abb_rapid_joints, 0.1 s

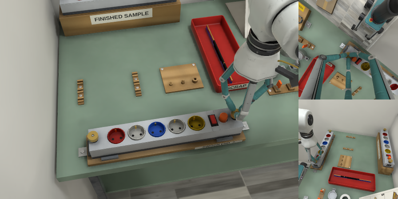R joints 108 54 -90 138 101 -91 -7, 440 -151 85, 0 0 -100, -3 100 0, 9, tips 0 -11 200, 10 4 200, -9 5 200. Torso joints 249. Camera 125 138 645, 58 -14 -80, -27 -96 -2
MoveAbsJ [108.3,53.5,-89.9,138.4,100.6,-91.2,-6.7], vmax, fine, tool0;
g_MoveTo 8.8;
Set_thumb [0.0,-11.0,199.8];
Set_index [10.4,4.3,199.6];
Set_middle [-8.6,5.4,199.6];
Set_torso [249.3];

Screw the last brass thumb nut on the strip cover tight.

MoveAbsJ [109.5,53.6,-91.8,138.5,100.3,-90.1,28.9], vmax, fine, tool0;
g_MoveTo 8.3;
Set_thumb [0.0,-10.9,199.8];
Set_index [7.0,7.9,200.5];
Set_middle [-8.2,4.2,199.9];
Set_torso [248.1];
